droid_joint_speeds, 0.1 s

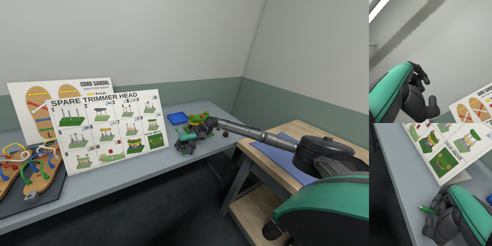R joints 58 64 -63 92 99 -51 -24, 517 -255 -5, -14 15 -98, 75 67 0, 7, tips 18 31 106, 18 63 107, 7 43 74, -10 40 66, -22 39 60. L joints 136 63 -71 112 62 -76 49, 479 233 598, 76 0 -65, -65 0 -76, 15, tips 17 -26 106, 17 -68 108, 7 -43 74, -10 -40 66, -21 -39 59. Torso joints 250. Base. Head -27 28. Camera 134 -41 472, 73 -40 -55, -44 -89 5

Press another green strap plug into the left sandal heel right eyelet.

[0.00, 0.00, 0.00, 0.00, 0.00, 0.00, 0.00, 0.93, 0.001, 0.018, 0.002, 0.000, -0.020, 0.000, 0.000, 0.000, 0.000, 0.000, 0.000, 0.000, 0.000, 0.000, 0.000, 0.00, 0.00, 0.00, 0.00, 0.00, 0.00, 0.00, 0.85, 0.000, 0.000, 0.000, 0.000, 0.000, 0.000, 0.000, 0.000, 0.000, 0.000, 0.000, 0.000, 0.000, 0.000, 0.000, 0.000, 0.000, 0.000, 0.00, 0.00, 0.00]
